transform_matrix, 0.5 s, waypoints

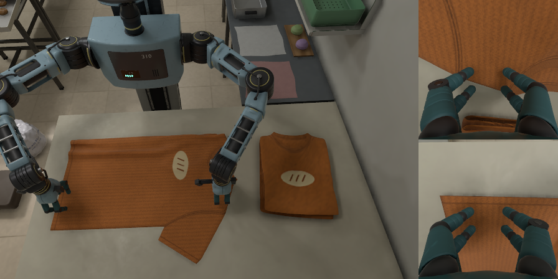R 530 -317 45, 0 0 -100, -100 0 0, 46, tips 18 -31 131, 19 31 131, -19 31 131, -19 -32 131. L 538 275 45, 0 0 -100, -100 0 0, 47, tips 19 32 131, 19 -32 131, -19 -31 131, -19 31 131. Base. Camera 887 210 1023, -51 3 -86, 6 100 0
right matrix: 0.001 -1.000 -0.002 0.530 -1.000 -0.001 0.000 -0.317 0.000 0.002 -1.000 0.045; gripper: 0.046; thumb: 0.018 -0.031 0.131; index: 0.019 0.031 0.131; middle: -0.019 0.031 0.131; ring: -0.019 -0.032 0.131
left matrix: 0.001 -1.000 0.000 0.538 -1.000 -0.001 -0.001 0.275 0.001 0.000 -1.000 0.045; gripper: 0.047; thumb: 0.019 0.032 0.131; index: 0.019 -0.032 0.131; middle: -0.019 -0.031 0.131; ring: -0.019 0.031 0.131
base: 0.000 0.000 0.000

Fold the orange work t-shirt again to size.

right matrix: 0.001 -1.000 -0.001 0.531 -1.000 -0.001 0.000 -0.316 0.000 0.001 -1.000 0.013; index: 0.019 0.032 0.131; ring: -0.019 -0.031 0.131
left matrix: 0.001 -1.000 0.000 0.537 -1.000 -0.001 0.000 0.274 0.000 0.000 -1.000 0.014
